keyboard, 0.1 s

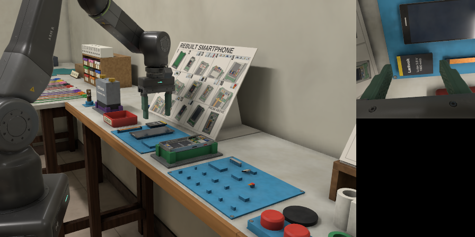R -69 286 1092, 0 100 -1, -85 0 -52, 70. Camera 333, 0 27 96, 100 0 0

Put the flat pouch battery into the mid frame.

> w2
